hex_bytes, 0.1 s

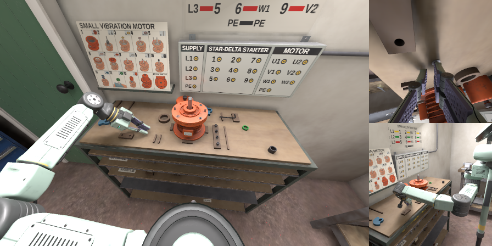R -203 453 431, 62 76 17, 3 -23 97, 12. Base. Head 9 43. Camera 492, 0 68 73, 100 0 0

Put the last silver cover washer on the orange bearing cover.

7F77777DF800800800E69800800800800800
